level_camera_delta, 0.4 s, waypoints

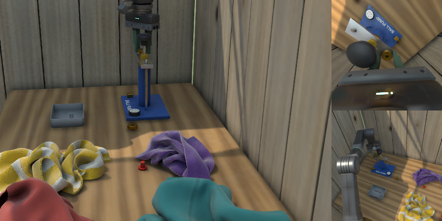R -72 383 1523, 0 100 0, -81 0 59, 34. Base. Camera 575, 1 37 93, 100 -2 0

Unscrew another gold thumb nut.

R500500500500409500490 B500500500
